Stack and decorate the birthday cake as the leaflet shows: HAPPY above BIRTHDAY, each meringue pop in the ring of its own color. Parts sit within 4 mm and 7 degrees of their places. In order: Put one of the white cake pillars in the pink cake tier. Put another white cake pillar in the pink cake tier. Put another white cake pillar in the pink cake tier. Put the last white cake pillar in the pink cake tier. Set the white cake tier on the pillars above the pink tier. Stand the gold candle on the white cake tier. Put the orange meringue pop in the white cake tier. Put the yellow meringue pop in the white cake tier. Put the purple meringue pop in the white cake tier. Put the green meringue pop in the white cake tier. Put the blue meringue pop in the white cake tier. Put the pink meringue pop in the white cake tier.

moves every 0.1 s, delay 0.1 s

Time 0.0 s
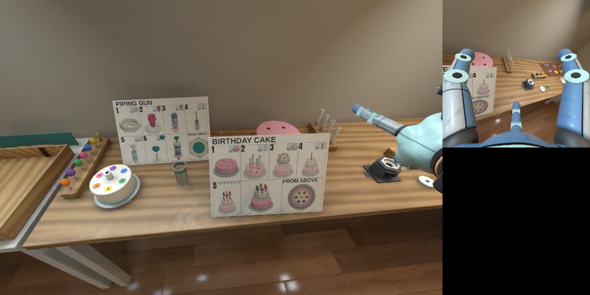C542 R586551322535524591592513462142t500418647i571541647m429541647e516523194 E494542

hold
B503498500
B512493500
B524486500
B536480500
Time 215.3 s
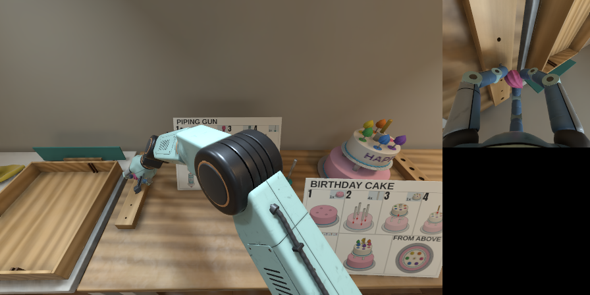C542 R412641361438576520434436539025t500475646i513508646m482511646e504552294 E494542

R499491500
R499483501
R499480501
R499480502
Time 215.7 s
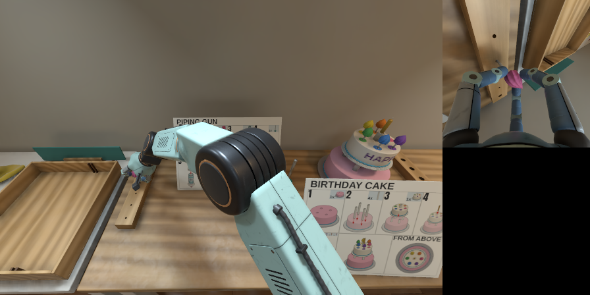C542 R412635361438576520434436539025t500475646i513508646m482511646e505550292 E494542

R499488501
hold
hold
hold
R505487501
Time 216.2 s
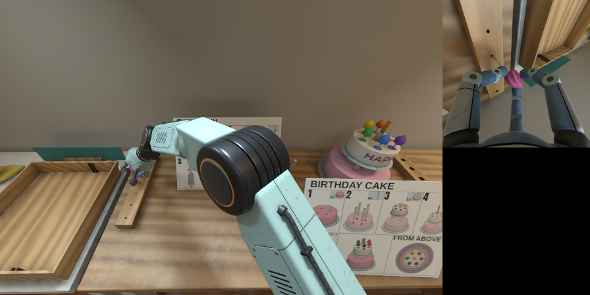C542 R412632362438576520434436539025t500475646i512508646m482511646e505549292 E494542

R513475501500501500500
R526468502499503500500
R538467503498504500500
R545469502498504499500
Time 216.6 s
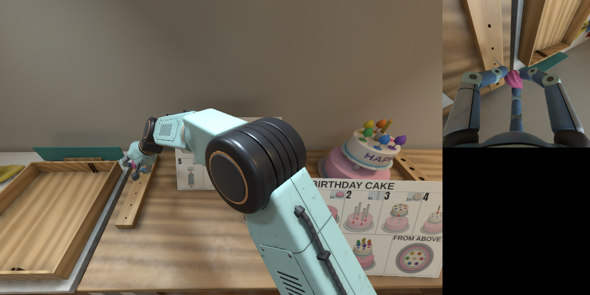C542 R420621363438576522436436541025t500475646i512508646m482511646e513539288 E494542

R548473502498504499500t500509496i491493495m510493495
R550475502498504499500t500511496i490492494m512492494
R551477501497505499500i489492494
R551478500497505499500
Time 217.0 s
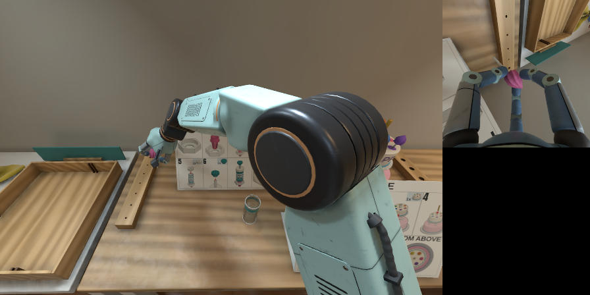C542 R441609363440577524438437547024t500475646i512508646m482511646e526529281 E494542

R551479499498505499500
R552480498498505499500
R553480497498505499500
R552480496498505499500
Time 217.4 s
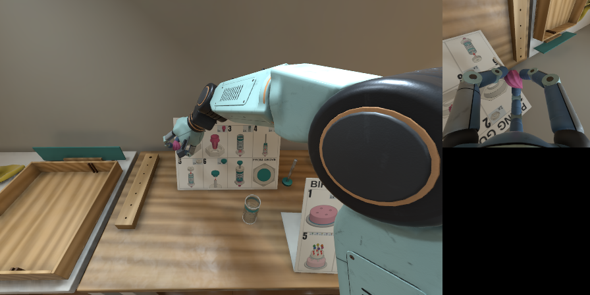C542 R464600363443578526442439554024t500475646i512508646m482510646e537521273 E494542

R552480495497505499500
R552480493497505498500
R552480492498505498500
R552480491498505499500
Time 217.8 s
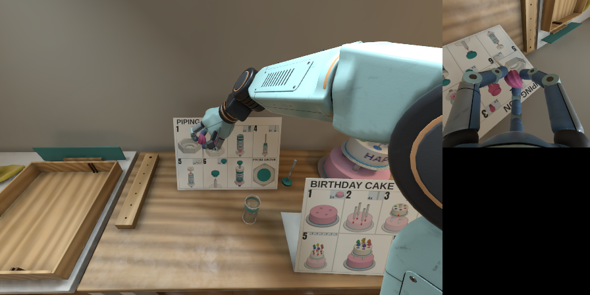C542 R486591360446579528445441560024t500475646i512508646m482510646e545515262 E494542

R552480491498505499500
R551481491498505498500
R551481490499505498500
R552481490499506499500
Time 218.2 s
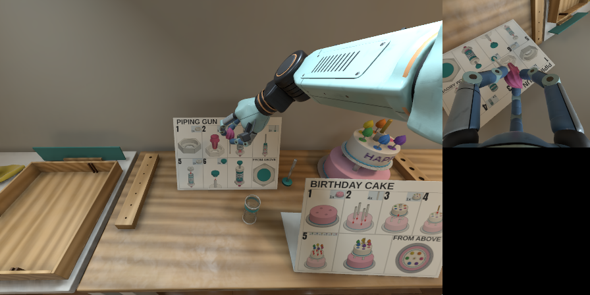C542 R509583356449580530450443565024t500475646i512508646m482510646e549512252 E494542

R551482490498506499500
R553483491499506498500i490492495m512491494
R554484492499505498500
R555485493499505499500
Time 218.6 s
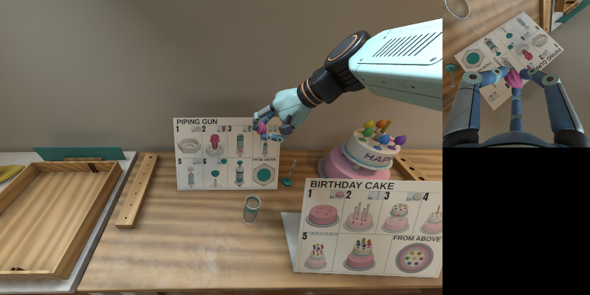C542 R532575352452581534455444570024t500475646i513508646m482510646e549511246 E494542

R555486495500506499500
R555488497500506499500
R555490498500506498500
R556491501501506498500
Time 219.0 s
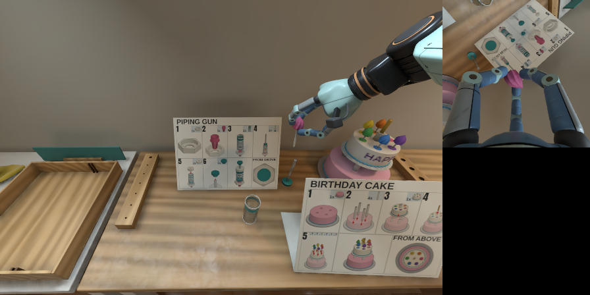C542 R555569350456581538460445573024t500475646i513508646m482510646e549511248 E494542

R556492503501505499500
R556495506501505499500
R557497508502506499500
R556498511503506499500
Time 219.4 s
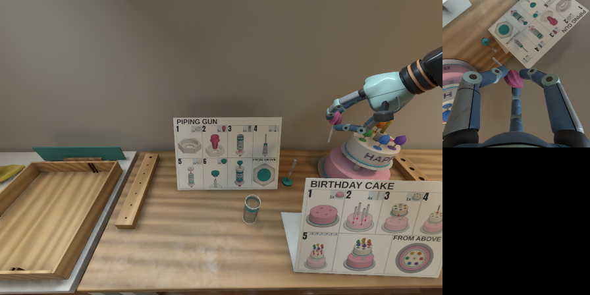C542 R580566352460581543466444575024t500475646i513508646m482510646e556513256 E494542

R554500512503505499500
R554502514503505499500
R553503516504506499500
R552505517504506499500
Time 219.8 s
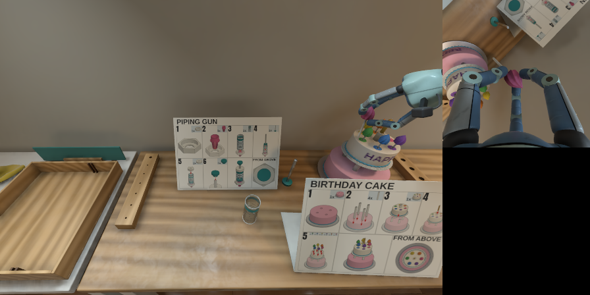C542 R603566358464580549471441575024t500475646i513508646m482510646e568518265 E494542

R552506517504505499500
R553508519504505499500
R551511520504505500500
R550514521505505500500
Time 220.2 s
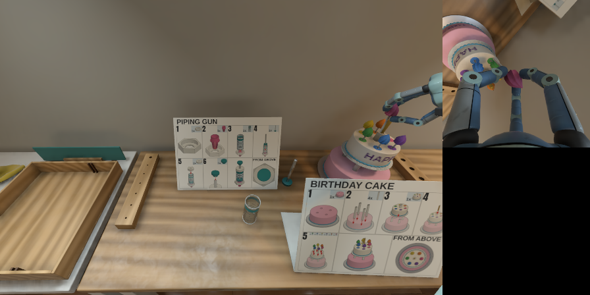C542 R626569366468577555476437574024t500475646i513507646m482510646e584528274 E494542

R548517521505505499500
R545522520504504499500
R541527519504504500500
R530531514504503500500
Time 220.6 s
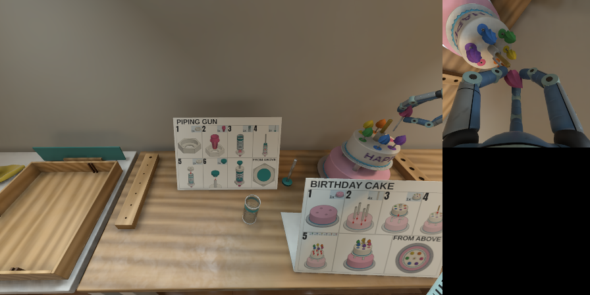C542 R647577375472574561480433572024t500475646i513507646m482510646e601543282 E494542

R517529509
R506517504
R501506502t501510496i492493495m509492495
Rt501509497i494494496m506493496
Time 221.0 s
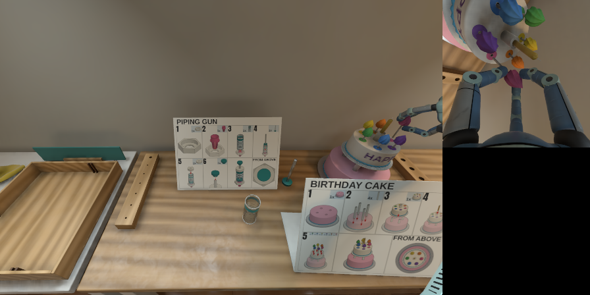C542 R653586378473572564481431570024t500475646i513507646m482510646e604547284 E494542

R500500500500501500500
R500500500
hold
hold
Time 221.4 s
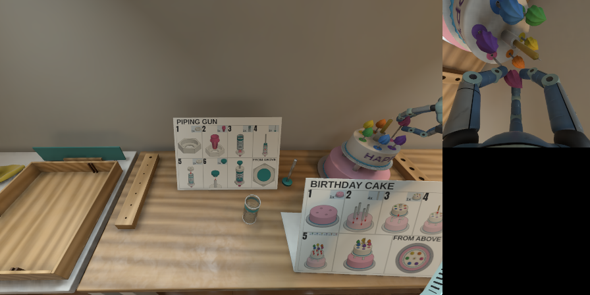C542 R653586379474572564482431570025t500474646i513507646m482510646e603547283 E494542

R500502500
R500504500501500501500
R500505500
R500506500
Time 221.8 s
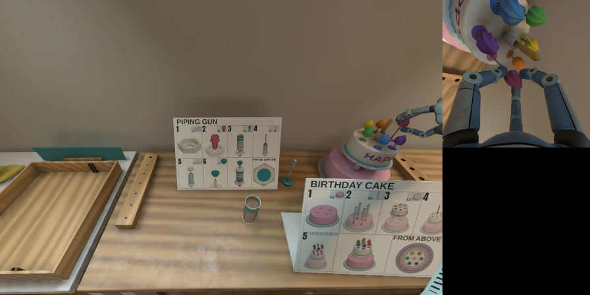C542 R653588379473571565483430570025t500474646i513507646m482510646e603547283 E494542

R500506500
R500505500
R500505500
R500506500
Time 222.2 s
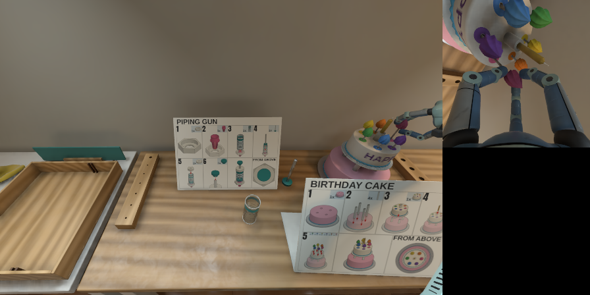C542 R653590379473571565483430570025t500474646i513507646m481510646e603547284 E494542

R500506500
R500505500
R500505500
R500505500
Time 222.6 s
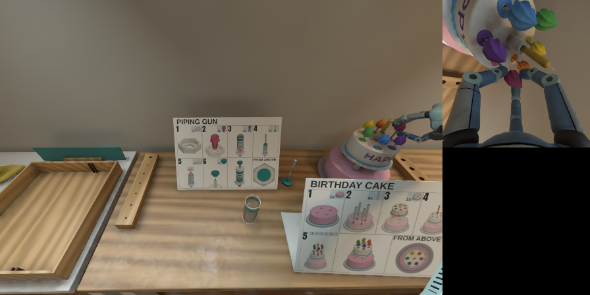C542 R653593379473571565482430570025t500474646i513507646m481510646e603547284 E494542

R500506500500500501500
R500506501499500501500
R501505501499500501500
R501505501498500502500m507495497
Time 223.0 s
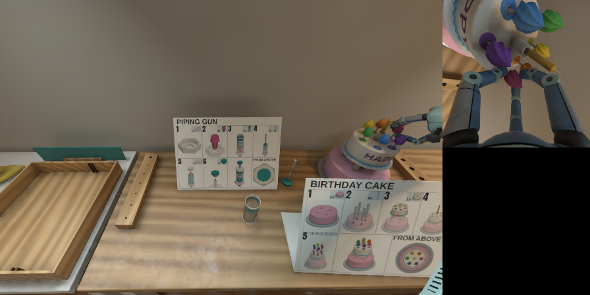C542 R653595379472572564483431570025t500474646i513507646m481510646e604548284 E494542

R501505501
R501505502499500501500
R500503501499500501500
hold
